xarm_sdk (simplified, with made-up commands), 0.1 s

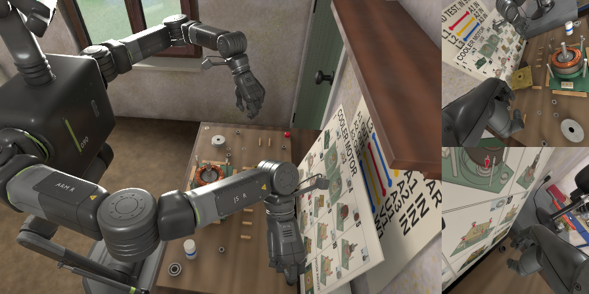R 636 -230 80, -1 0 -100, 32 -95 0, 25, tips 15 27 124, 24 67 125, 6 67 125, -10 41 65, -21 39 58. L 499 206 164, 0 0 -100, -65 76 0, 11, tips 17 -28 106, 17 -65 108, 6 -43 74, -10 -40 66, -21 -39 59. Base. Camera 546 -530 744, -13 70 -70, 99 15 -3
right.set_servo_cartesian([635.8, -230.4, 79.8, -179.9, 0.7, 18.9])
right.set_gripper_position(222)
right.move_thumb(15.3, 27.1, 124.5)
right.move_index(23.6, 66.9, 125.3)
right.move_middle(6.3, 67.5, 125.0)
right.move_ring(-9.9, 40.9, 65.3)
right.move_little(-21.1, 39.2, 58.0)
left.set_servo_cartesian([498.6, 205.9, 164.3, 180.0, -0.1, -139.5])
left.set_gripper_position(100)
left.move_thumb(17.2, -28.2, 106.3)
left.move_index(17.5, -65.4, 107.7)
left.move_middle(6.4, -43.4, 74.1)
left.move_ring(-9.8, -40.4, 66.0)
left.move_little(-21.2, -38.7, 59.3)
base.move(0.0, 0.0, 0.0)

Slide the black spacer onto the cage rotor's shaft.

right.set_servo_cartesian([650.1, -244.3, 59.8, -179.9, 0.2, 15.8])
right.set_gripper_position(231)
right.move_thumb(15.4, 26.5, 124.6)
right.move_index(23.6, 67.6, 125.7)
right.move_middle(6.3, 67.4, 125.4)
right.move_ring(-9.9, 40.2, 65.5)
right.move_little(-21.0, 39.3, 59.2)
left.set_servo_cartesian([498.4, 205.9, 164.4, 180.0, -0.1, -139.6])
left.set_gripper_position(103)
left.move_thumb(17.2, -27.7, 106.3)
left.move_index(17.4, -65.7, 107.6)
left.move_middle(6.4, -43.4, 73.6)
left.move_ring(-9.9, -40.4, 65.7)
left.move_little(-20.9, -38.6, 59.2)
